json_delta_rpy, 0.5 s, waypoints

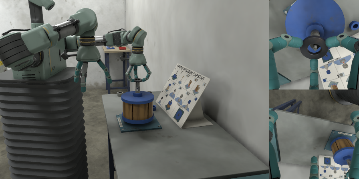R 384 -319 327, 0 0 -100, 0 100 0, 142, tips 0 -82 147, 71 41 147, -71 41 147. L 536 28 244, -1 0 -100, -29 96 0, 48, tips 0 32 134, 28 -16 133, -28 -16 134. Base. Camera 678 -1242 599, -12 95 -30, 99 12 0

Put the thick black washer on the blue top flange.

{"right": {"position": {"x": -0.1, "y": -0.9, "z": -0.3}, "rotation": {"roll": 0.0, "pitch": -0.1, "yaw": 0.0}}, "left": {"position": {"x": -0.4, "y": -0.3, "z": -4.2}, "rotation": {"roll": -0.2, "pitch": -0.6, "yaw": -0.5}, "grip": 0.24, "thumb": {"thumb_x": 0.0, "thumb_y": -4.2, "thumb_z": -1.4}, "index": {"index_x": -6.9, "index_y": 3.6, "index_z": -2.3}, "middle": {"middle_x": 6.5, "middle_y": 3.5, "middle_z": -2.3}}, "base": {"forward": 0.0, "left": 0.2, "turn_left": 0.0}}
